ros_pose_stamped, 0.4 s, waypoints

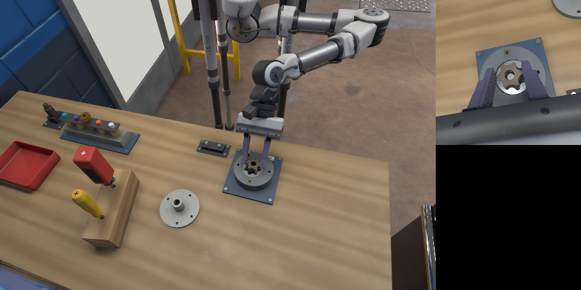R 685 60 74, 66 -11 -74, -17 -99 0, 38. Base. Camera 1073 80 681, -57 -16 -80, -14 99 -10
pose: {position: {x: 0.6846, y: 0.0601, z: 0.0744}, orientation: {x: 0.929, y: -0.079, z: 0.360, w: 0.030}}
gripper: {position: 0.0378}
base: {forward: 0.0000, left: 0.0000, turn_left: 0.000}

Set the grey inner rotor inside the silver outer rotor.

pose: {position: {x: 0.6842, y: 0.0609, z: 0.0659}, orientation: {x: 0.929, y: -0.079, z: 0.360, w: 0.030}}
gripper: {position: 0.0248}
base: {forward: 0.0001, left: 0.0001, turn_left: 0.000}
